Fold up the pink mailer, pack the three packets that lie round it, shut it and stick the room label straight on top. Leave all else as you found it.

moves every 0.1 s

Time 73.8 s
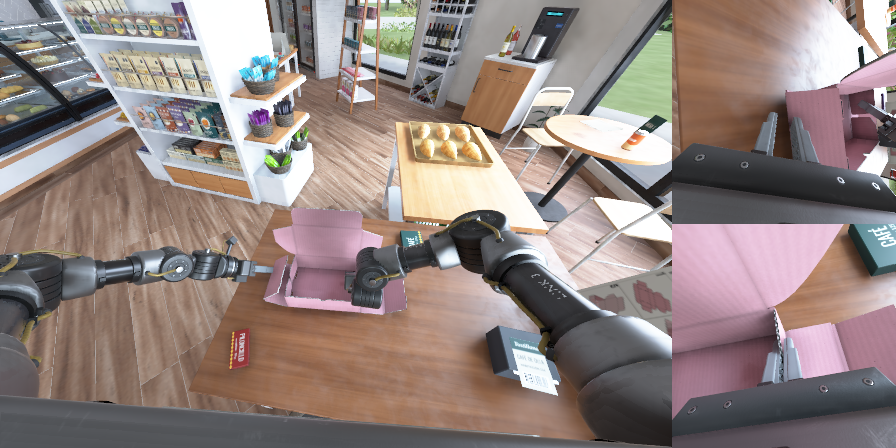C547 R525672350504573568600500494002e575585317 L444671354567567534574445461028e369584292

L512489500498506491500
R499509501 L513491499498506491527
L514492500499506491500
L514494499499505491514
L519494499499506491500e508504507
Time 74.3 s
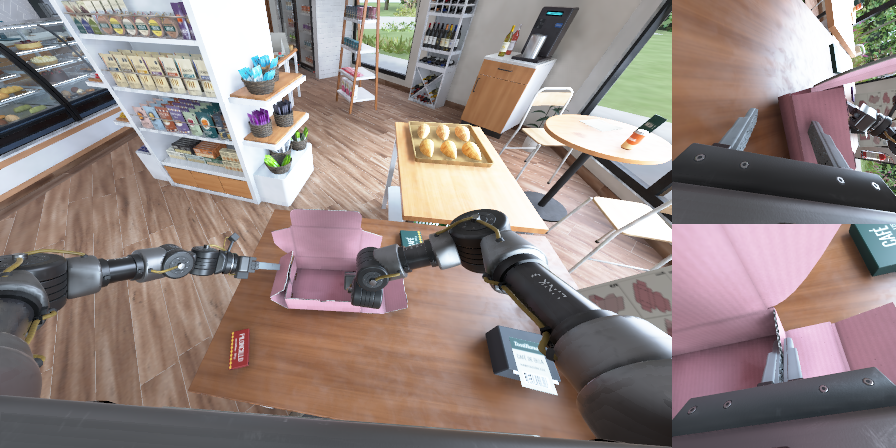C547 R524672349504573568600500495002e575585317 L450666353579555526560434456072e370585293

L523494499499506490497
L529494499499507489500
L532495499498506490489
L532494499499504494500
L528494500500501499495
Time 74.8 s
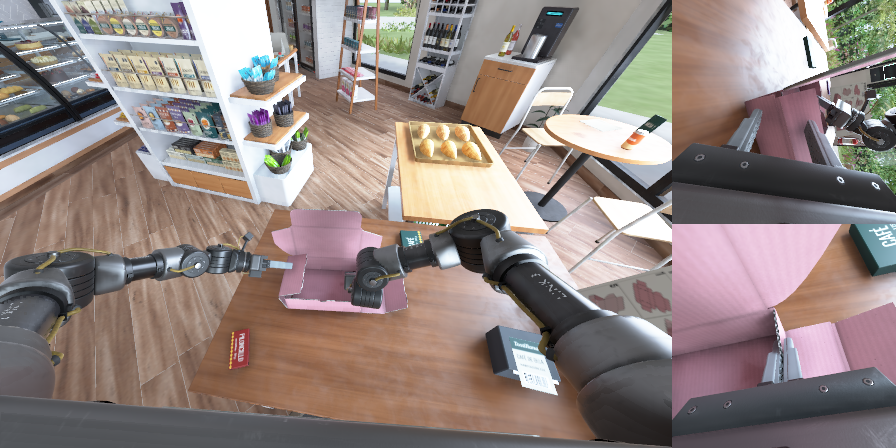C547 R524672349504573568600500495002e575585317 L462663352588543517546425452061e376590297

L521496500500497505500
L512499500501493511500
L506505501501491515500
L504509501501490517492
L503514502501490518500
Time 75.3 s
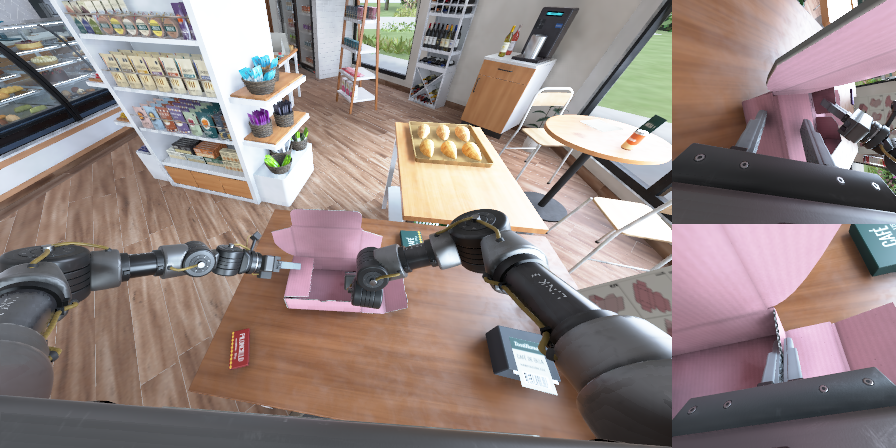C547 R524672350504573568600500495002e575585317 L468663351576558528564436457048e376587298

L503516501501491517490
L501518501501491517500
L501518499500491517490
L499518500500491518500e517499516
L500516500500491517495
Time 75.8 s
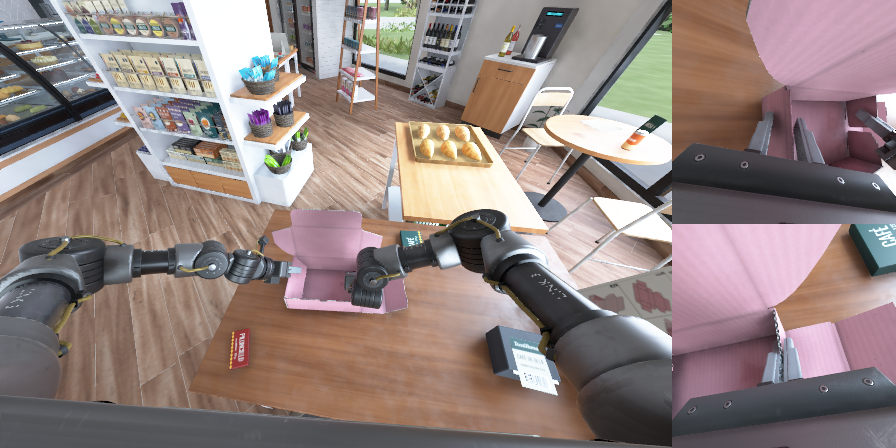C547 R524672350504573568600500495002e575585318 L467669351547577543588463471028e380586303

L499515501500491518500
L498515500500491518500
L497513501500491518500
L496512502500490518496
L495509503500491516500
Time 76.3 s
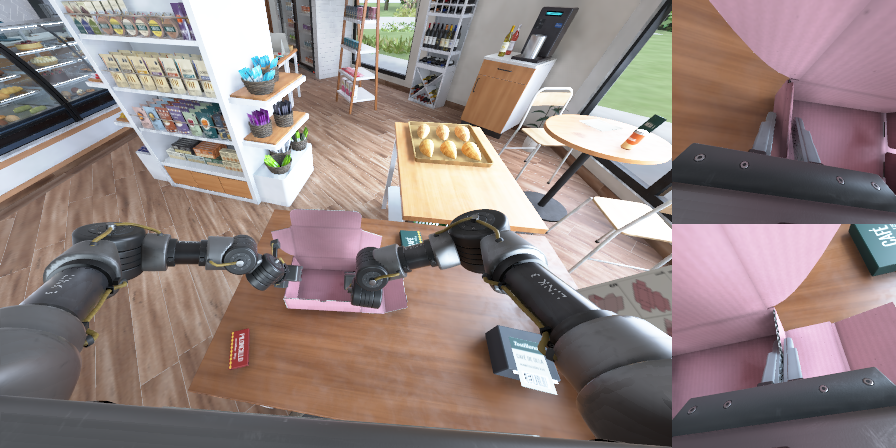C547 R524672350504573568600500495002e574585318 L467673351515586550599491486024e393587312

L495508503500493513490
L495507503500496508490
L497507503500499504491
L497509503499500501500
L498510503499500500493
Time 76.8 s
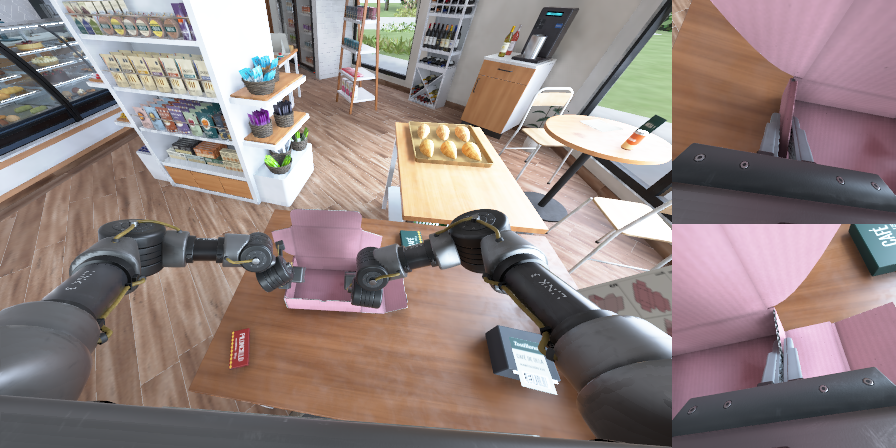C547 R524672350504573568600500495002e575585318 L465674351505586551600499491011e402589316

L499510503
hold
L500510503
L500510503498501500496
hold
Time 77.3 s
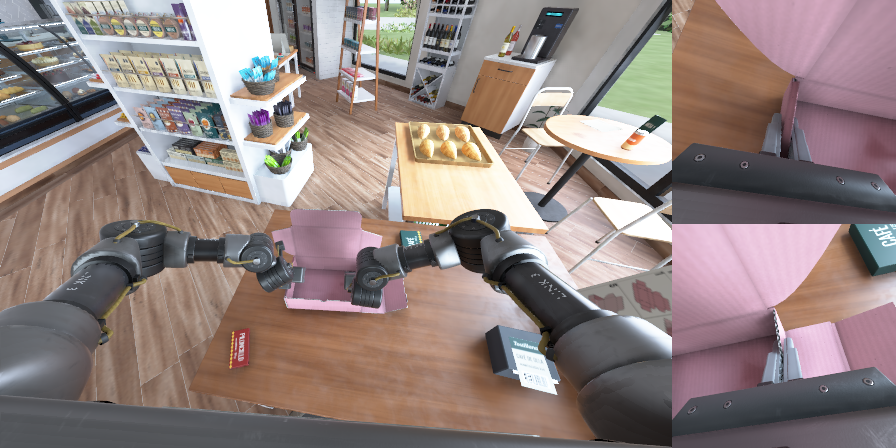C547 R524672350504573568600500495002e575585318 L465674351504586552600500492009e402589316

L500510503498502500504
hold
hold
hold
hold
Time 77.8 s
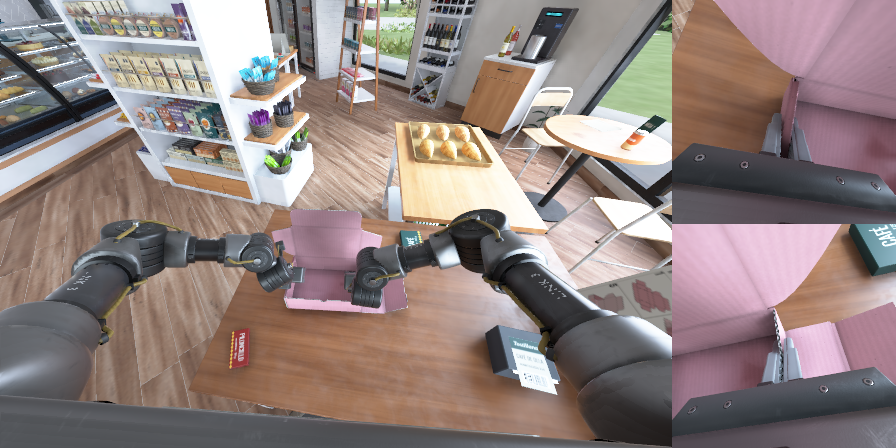C547 R524672350504573568600500495002e575585318 L465674351504586552600501492009e402589316

hold
hold
R500502503500500500500
hold
hold
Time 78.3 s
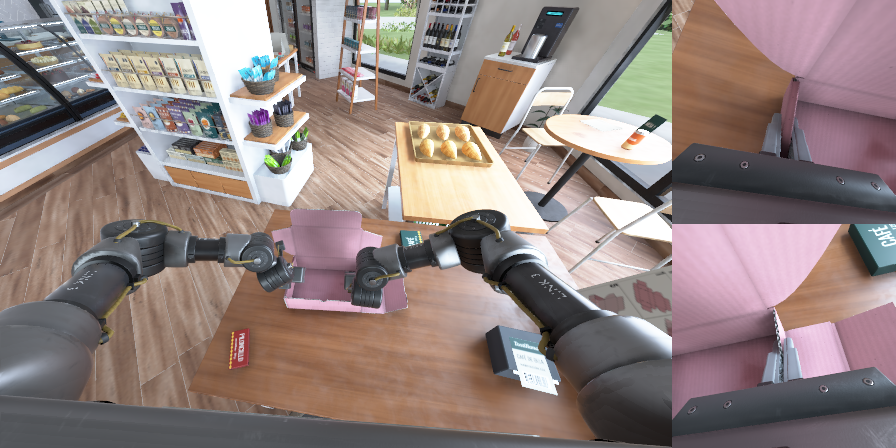C547 R524672350504573568600500494002e575585317 L465674351504586551600501492010e402589316

hold
hold
R500502503500500500528
hold
hold
hold
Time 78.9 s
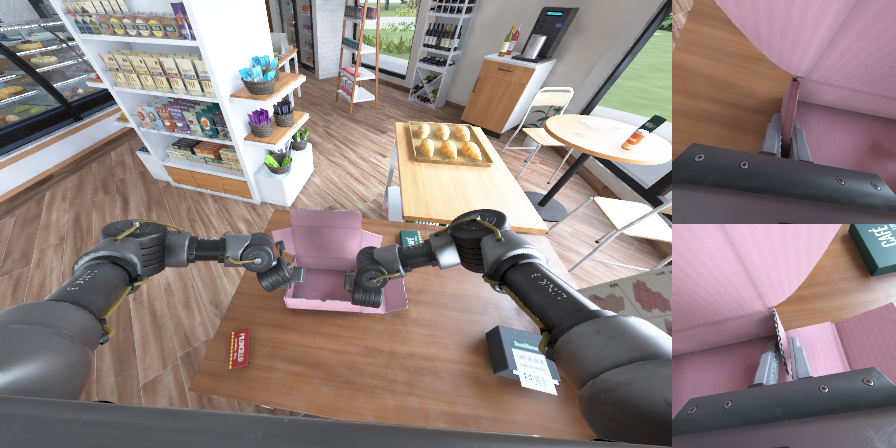C547 R524672350504574568600500494023e575585317 L465674351504586551600501492009e402589316

hold
hold
R499500501498500500500
R498489496492501501500
R497476491488502501500e502485506
